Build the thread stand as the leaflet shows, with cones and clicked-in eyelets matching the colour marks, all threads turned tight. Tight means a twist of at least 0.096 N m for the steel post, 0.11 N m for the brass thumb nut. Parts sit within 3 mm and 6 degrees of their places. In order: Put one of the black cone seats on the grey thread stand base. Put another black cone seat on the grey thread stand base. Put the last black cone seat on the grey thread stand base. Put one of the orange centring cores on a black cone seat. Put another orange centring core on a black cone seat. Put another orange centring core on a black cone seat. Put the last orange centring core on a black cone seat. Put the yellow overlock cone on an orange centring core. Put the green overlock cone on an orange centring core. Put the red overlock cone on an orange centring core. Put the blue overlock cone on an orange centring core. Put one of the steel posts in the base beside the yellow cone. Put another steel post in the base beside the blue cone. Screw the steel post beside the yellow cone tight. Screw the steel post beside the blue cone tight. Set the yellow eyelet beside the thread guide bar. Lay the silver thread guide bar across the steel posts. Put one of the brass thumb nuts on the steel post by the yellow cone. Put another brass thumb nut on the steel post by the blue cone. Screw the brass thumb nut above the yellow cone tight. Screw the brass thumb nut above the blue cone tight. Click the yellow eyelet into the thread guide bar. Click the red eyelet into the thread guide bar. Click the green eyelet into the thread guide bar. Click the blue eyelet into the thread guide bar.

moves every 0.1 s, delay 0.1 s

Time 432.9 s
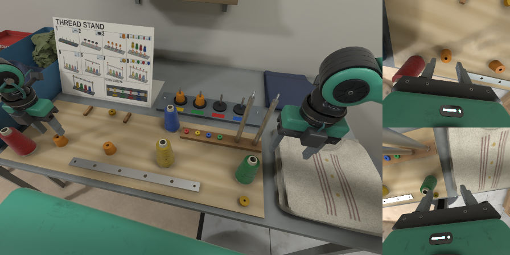C550 R559598310500600500598500480070e646530268 L387620341500600500599500487052e344570259 E515550

L502524500
L501528499e500502498
L501523499
L501514499
L502507498
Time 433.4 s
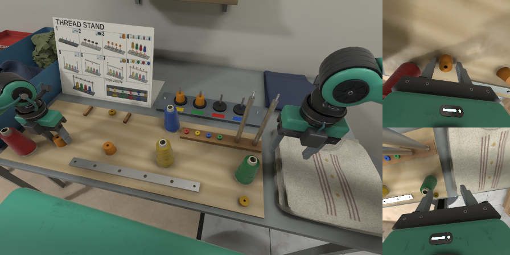C550 R559599310500600500598500480070e646530268 L387633342500600500599500487052e345570260 E515550

hold
L501500499
L501500499500500500460
L501500499500500500460
L501499499500500500460
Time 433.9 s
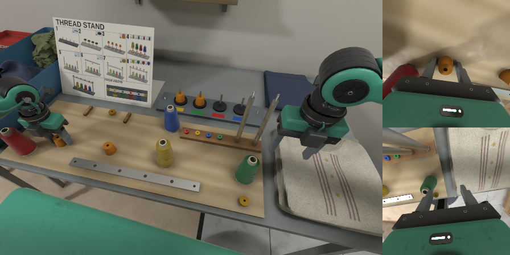C550 R559599310500600500598500480070e646530268 L387634341500600500599500487037e344570260 E515550

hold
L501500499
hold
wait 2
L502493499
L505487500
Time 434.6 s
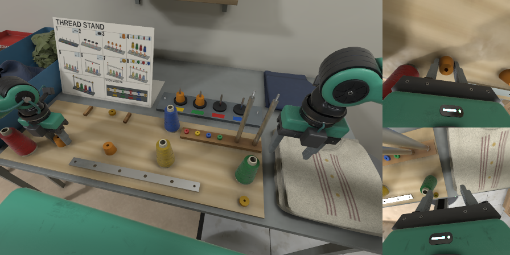C550 R559599310500600500598500480070e646530268 L387633341500600500599500487037e344570260 E515550

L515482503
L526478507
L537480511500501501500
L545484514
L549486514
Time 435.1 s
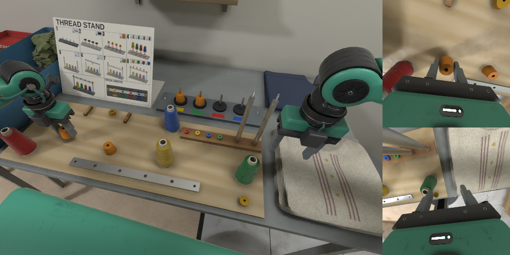C550 R559599310500600500598500480070e646530268 L397624345500600500599500487037e346565269 E515550

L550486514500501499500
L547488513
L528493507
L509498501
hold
